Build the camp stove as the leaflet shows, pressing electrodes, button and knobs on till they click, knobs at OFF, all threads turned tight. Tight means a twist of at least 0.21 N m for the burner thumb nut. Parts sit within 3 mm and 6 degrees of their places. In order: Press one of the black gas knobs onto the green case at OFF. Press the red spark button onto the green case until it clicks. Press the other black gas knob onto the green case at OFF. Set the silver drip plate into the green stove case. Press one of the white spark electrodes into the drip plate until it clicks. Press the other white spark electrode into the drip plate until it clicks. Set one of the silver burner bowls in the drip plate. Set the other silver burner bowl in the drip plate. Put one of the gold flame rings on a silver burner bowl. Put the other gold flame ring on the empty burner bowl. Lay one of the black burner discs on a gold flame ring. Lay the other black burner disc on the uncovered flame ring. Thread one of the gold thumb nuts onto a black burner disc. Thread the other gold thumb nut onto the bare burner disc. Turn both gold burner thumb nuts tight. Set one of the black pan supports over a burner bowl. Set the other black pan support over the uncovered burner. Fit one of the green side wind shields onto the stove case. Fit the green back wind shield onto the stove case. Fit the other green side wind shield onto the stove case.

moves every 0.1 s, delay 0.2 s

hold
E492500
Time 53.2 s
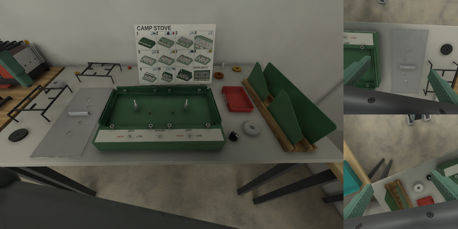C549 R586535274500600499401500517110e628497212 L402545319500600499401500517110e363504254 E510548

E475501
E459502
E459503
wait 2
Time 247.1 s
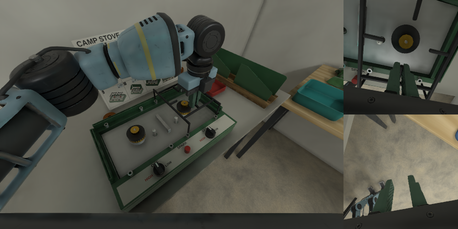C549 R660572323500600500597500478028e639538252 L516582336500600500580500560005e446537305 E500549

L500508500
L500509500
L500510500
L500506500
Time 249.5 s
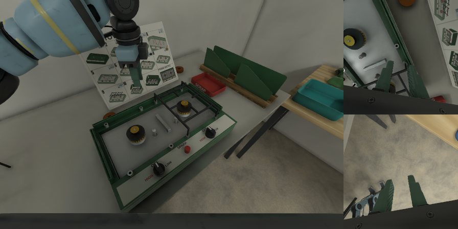C549 R660571323500600500597500478028e639538252 L466568350499600500496500600028e411531302 E500549

L439497517500466500500
L439495517500466500500
L439495518500466500500e482495489
L440495518500466500500
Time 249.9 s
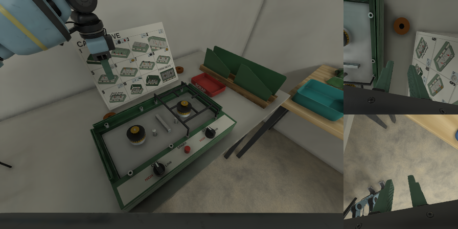C549 R660572323500600500597500478028e639538253 L440566358500600500447500585028e398532297 E500549

L439495517500466501500
L441496517500467501500
L449497515500472500500
L463497511500479500500
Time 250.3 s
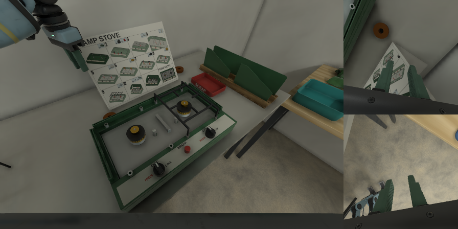C549 R660571323500600500597500478028e639538252 L413563365500600500412500548028e393529293 E500549

L479498506500487501500
L492499502
L499500501
hold
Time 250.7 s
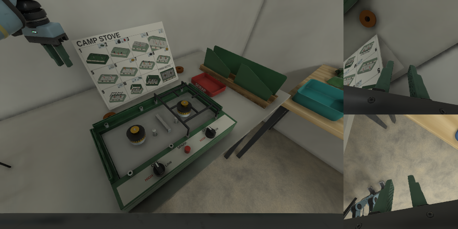C549 R660571323500600500597500478028e639538252 L399562369500600500402500521028e395528294 E500549

hold
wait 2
L501500501
hold
hold
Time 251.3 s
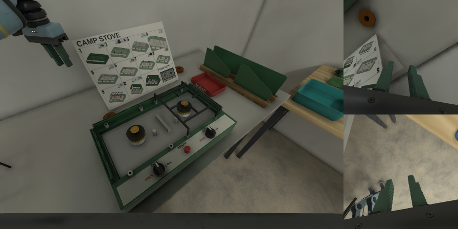C549 R660571323500600500597500478028e639538252 L399562369500600500402500522028e395528294 E500549

hold
B500499503
B501496510
B502491520
B504486531
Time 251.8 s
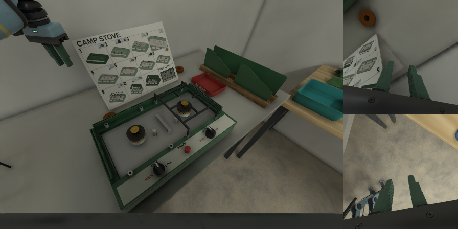C549 R660571323500600500597500478028e639538252 L399562369500600500402500522028e395528295 E500549

B505482542
B506478551
B507474559
B509472565
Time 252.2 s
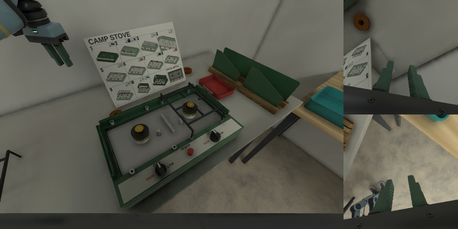C549 R660571323500600500597500478028e639538253 L399562369500600500402500522028e395528295 E500549

B510470571
B510468576
B510467579
B510467578
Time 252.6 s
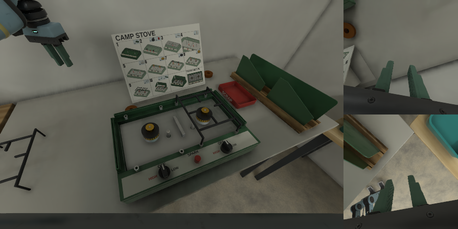C549 R660571323500600500597500478028e639538253 L399562369500600500402500522028e395528295 E500549

B511467577
B510468575
B510469573
B509472567
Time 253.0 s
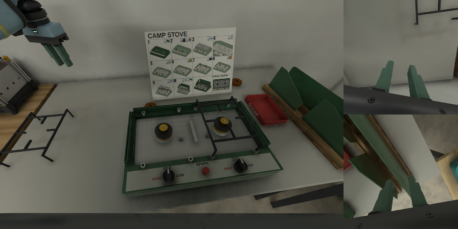C549 R660571323500600500597500478028e639538253 L399562369500600500402500522028e395528295 E500549

B507475559
B506478552
B505482544
B504486534
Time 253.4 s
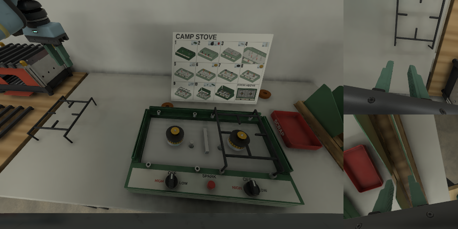C549 R660572323500600500597500478028e639538252 L399562369500600500402500522028e395528294 E500549

B503490523
B501495512
hold
hold
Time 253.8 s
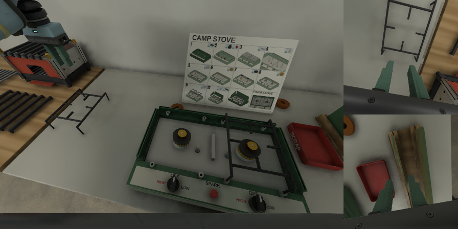C549 R660571323500600500597500478028e639538252 L399562369500600500402500522028e395528294 E500549

hold
hold
hold
L500512499
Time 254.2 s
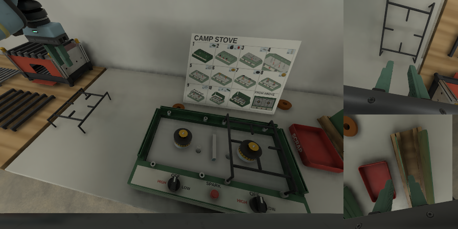C549 R660571323500600500597500478028e639538253 L399562369500600500402500522028e395528295 E500549

L500526499
L499541499
L499551499
L499556498
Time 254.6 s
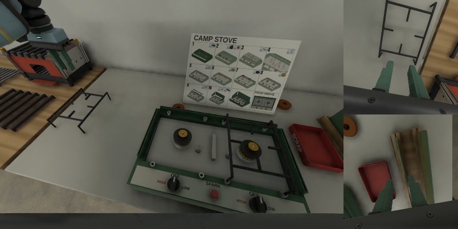C549 R660571323500600500597500478028e639538253 L399568369499600500402500522028e393531294 E500549

L499555498e491524495
L500548499
L500539499
L501528500
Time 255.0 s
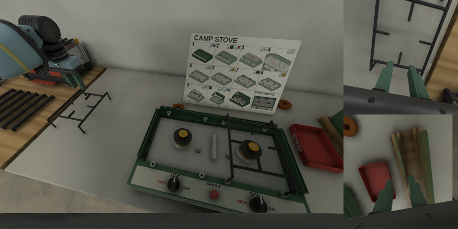C549 R660571323500600500597500478028e639538252 L399591368499600500402500522028e388543292 E500549

L500519500
L500509500
hold
hold
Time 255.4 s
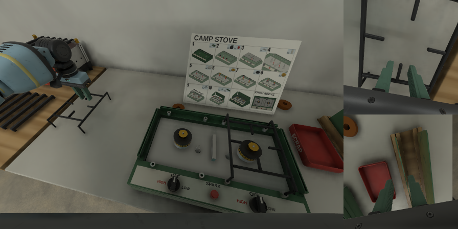C549 R660571323500600500597500478028e639538252 L399604368500600500402500522028e388549291 E500549

hold
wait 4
L499499500500499500472
hold
L500500500
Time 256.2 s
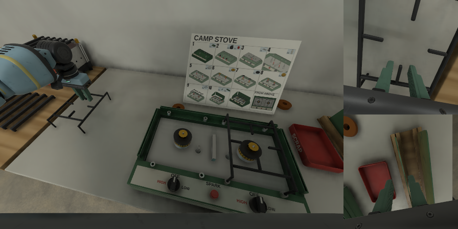C549 R660571323500600500597500478028e639538252 L399605368500600500402500522028e388549291 E500549

hold
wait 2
L502494499
L504481498
L512468495
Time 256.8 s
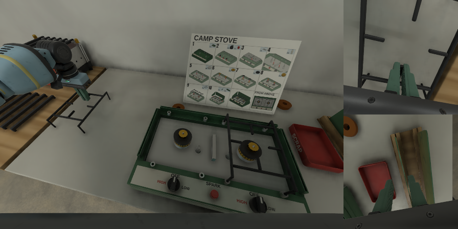C549 R660571323500600500597500478028e639538253 L399605368500600500402500521005e388549291 E500549

L526464489
L539466483e496485498
L549473479e499487500
L556478476499501499500e502492501
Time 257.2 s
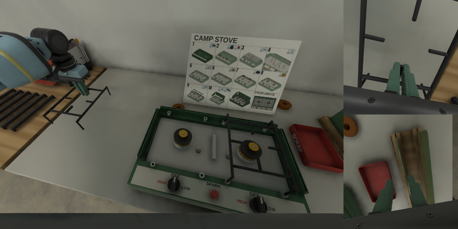C549 R660571323500600500597500478028e639538252 L405594366500600500402500521005e386545290 E500549

L559482475e507494505
L559484476e512494508
L559486475e517495511
L559485475e520494512
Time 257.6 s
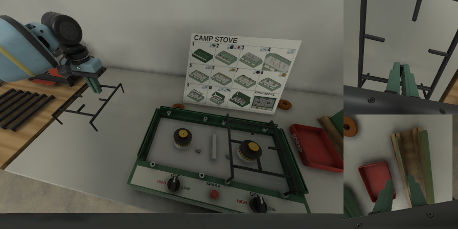C549 R660571323500600500597500478028e639538252 L428583356500600501402500522005e387540291 E500549

L558486475e523493513
L559485475e527492514
L559484476e531491514
L559485476e537492515
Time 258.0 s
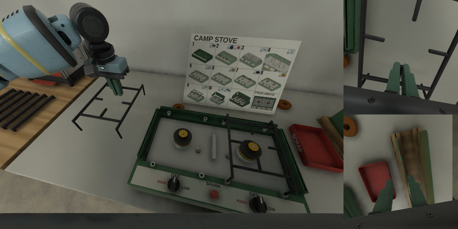C549 R660571323500600500597500478028e639538252 L453578345500600501402500522005e395538296 E500549

L558486475499500500500e539490513
L559488475e541490511
L559491475e546492510
L557503476499500499500e545499508
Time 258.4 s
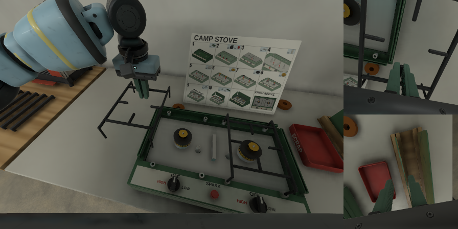C549 R660571323500600500597500478028e639538252 L479572334500600500402500521005e410534302 E500549

L553516478e540504505
L538525484e529510503
L519527492
L506522497
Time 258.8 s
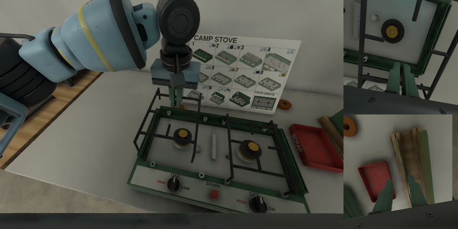C549 R660572323500600500597500478028e639538253 L503573324500600500402500521005e429533306 E500549

hold
L499501500
hold
hold
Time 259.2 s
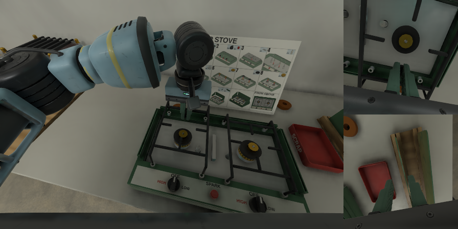C549 R660572323500600500597500478028e639538252 L509582322501600500402501521005e433538306 E500549

R501511498 L501503500500500501500
R502523497 L502507500501500502500
R503533498 L502509500
R502538499 L500509499
